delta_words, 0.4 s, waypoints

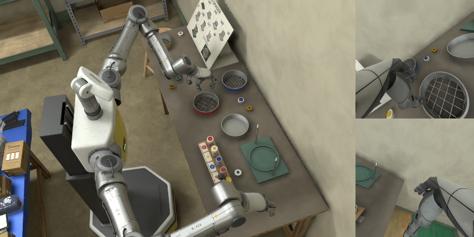R 145 1294 487, 0 100 0, 99 0 10, 104, tips 9 -10 133, 25 112 135, 7 113 135, -11 113 131. L 0 1494 1251, 0 100 0, -96 0 -30, 48, tips 13 -19 134, 25 -83 136, 6 -83 135, -11 -43 71. Base. Camera 1597, -8 81 58, 99 10 0

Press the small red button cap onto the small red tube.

R right 0 tipaway 0 L left 34 down 6 away 149 tipaway 0 close 1t500501500i500500500m500500500r500500499
